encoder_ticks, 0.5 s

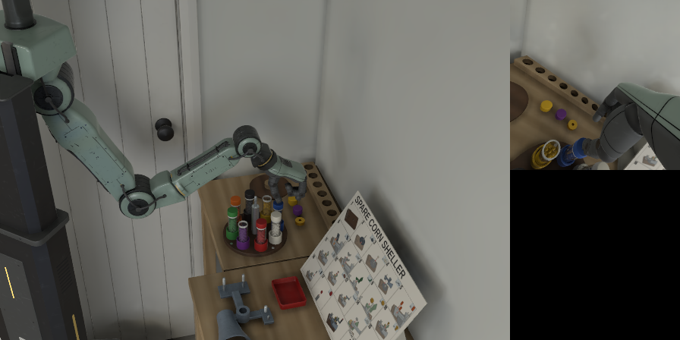R joints 51 20 101 -1 -82 1, 478 -469 132, 2 -2 -100, 61 -79 3, 23, tips 19 27 148, 20 86 150, 8 52 89, -14 48 80. Torso joints 668. Base. Camera -1024 -1097 1415, 72 36 -59, 45 -89 1
2632,2277,3196,2042,1110,2062,23,19,27,148,20,86,150,8,52,89,-14,48,80,668,0,0,2048

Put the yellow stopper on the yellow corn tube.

2592,2297,3168,2033,1124,2069,24,19,26,149,19,85,150,8,52,90,-14,48,80,667,0,0,2048
